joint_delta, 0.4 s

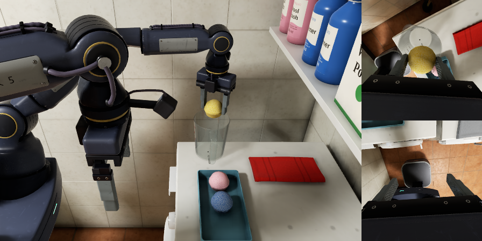R joints -37 18 -12 78 -14 93 25, 430 -117 1201, 0 0 -100, 0 -100 0, 110. L joints 8 52 8 36 -26 91 56, 638 327 1045, 0 -1 -100, 87 -50 0, 61. Torso joints 534. Camera 538 -469 1567, -1 81 -59, 100 0 0

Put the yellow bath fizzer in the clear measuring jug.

L504500499503499495496490
